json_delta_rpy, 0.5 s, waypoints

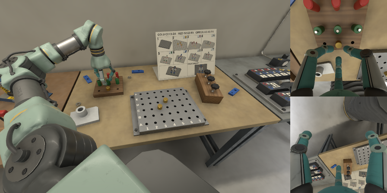R 417 -173 284, 0 0 -100, 0 100 0, 142, tips 0 -82 147, 71 41 147, -71 41 147. L 345 569 92, 0 0 -100, 98 -21 0, 30, tips 0 23 147, 20 -12 146, -20 -12 146. Base. Head 41 43. Camera 87 56 469, 55 48 -68, 66 -75 0

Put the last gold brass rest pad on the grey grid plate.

{"right": {"position": {"x": -0.1, "y": 0.2, "z": 0.1}, "rotation": {"roll": 0.1, "pitch": -0.1, "yaw": 0.0}}, "left": {"position": {"x": -0.5, "y": -0.4, "z": -47.3}, "rotation": {"roll": 0.1, "pitch": -0.1, "yaw": -0.1}, "thumb": {"thumb_x": 0.0, "thumb_y": -1.9, "thumb_z": 0.0}, "index": {"index_x": -1.4, "index_y": 1.0, "index_z": 0.0}, "middle": {"middle_x": 1.4, "middle_y": 1.0, "middle_z": 0.0}}}
